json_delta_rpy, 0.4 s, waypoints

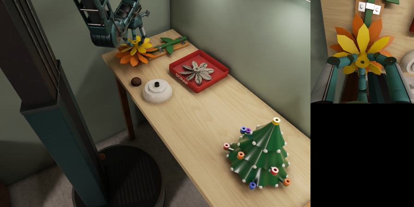R 243 388 113, 0 0 -100, -7 -100 0, 27, tips 0 -21 152, 19 11 152, -20 11 152. Base. Camera 138 -679 805, 11 67 -73, 97 -23 -6

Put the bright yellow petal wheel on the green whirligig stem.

{"arm": {"position": {"x": 0.1, "y": 0.3, "z": -9.6}, "grip": 0.09, "thumb": {"thumb_x": 0.0, "thumb_y": 33.4, "thumb_z": -20.3}, "index": {"index_x": -37.0, "index_y": -24.0, "index_z": -30.0}, "middle": {"middle_x": 37.0, "middle_y": -23.0, "middle_z": -30.0}}, "base": {"forward": 0.1, "left": 0.0, "turn_left": 0.0}}
